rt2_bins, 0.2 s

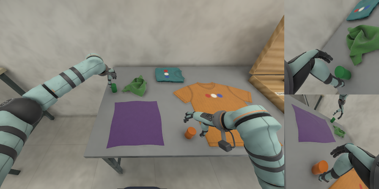R 393 -219 85, 0 0 -100, 83 56 0, 66, tips 13 0 105, 18 78 105, 3 78 105. L 699 184 84, 0 0 -100, -99 14 0, 66, tips 12 0 105, 18 -78 105, 3 -79 105. Base. Head 0 35. Camera 184 0 507, 69 0 -72, 0 -100 0

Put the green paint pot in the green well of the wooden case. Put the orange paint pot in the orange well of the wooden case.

0 127 128 116 129 128 130 46 128 128 128 128 128 128 128 128 128 128 128 116 128 128 128 46 128 128 128 128 128 128 128 128 128 128 128 128 128 128
